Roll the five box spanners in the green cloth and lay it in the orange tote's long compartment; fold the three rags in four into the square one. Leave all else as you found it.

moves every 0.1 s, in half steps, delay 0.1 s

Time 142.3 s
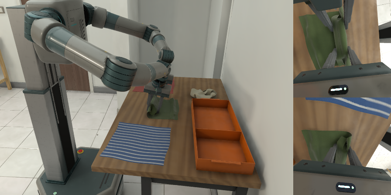C527 R506653512482595525404477517045e475567426 L510653534474595484404477518045e503574625

R502486500507502537500 L502486500509498537500
R502486500507502537500 L502486500509498537500
R504486499507500537500 L502486500509498537500
R504486499506500535500 L502488501506500535500
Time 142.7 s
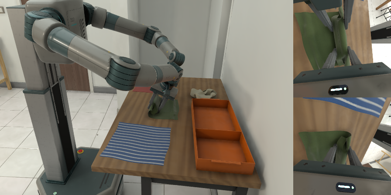C527 R506652512463588529411457516045e477570432 L510652534455588488411457516044e505575617

R504488501506502535500 L502488501506500535500
R502488501506502534500 L502488501506500534500
R502490501505502528500 L502490500507500529500
R502492500503500522500 L502492500506500523500
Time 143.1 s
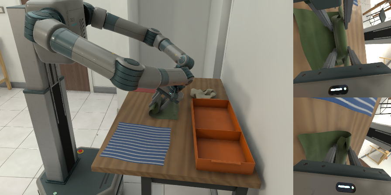C527 R507650512446578532421440514045e480573440 L511650534439578490421440515044e505577607

R502494500501500514500 L500494500
R500496500500500508500
R498496500
hold
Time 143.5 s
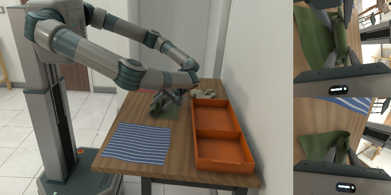C527 R508650512440573533426434513045e481574443 L512650534432573492426434513044e505578603

hold
hold
R496494501500502510500 L494494501503500512500
R494492501503502520500 L492492502503500522500
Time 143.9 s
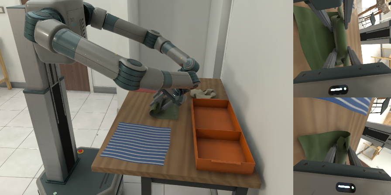C527 R507649512439572533427433513044e481575443 L512649534432573492427433514044e505578603

R492490502503502528500 L488490503505498530500
R492490502503500530500 L488490503505498530500
R492492502503500522500 L490492502505500521500
hold
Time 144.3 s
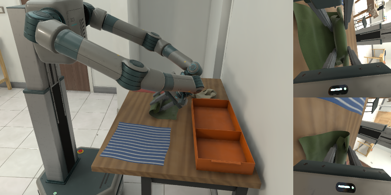C527 R507648512429562534438422511044e483578451 L511648534422562493438422511044e503580594

hold
hold
L496496501
hold
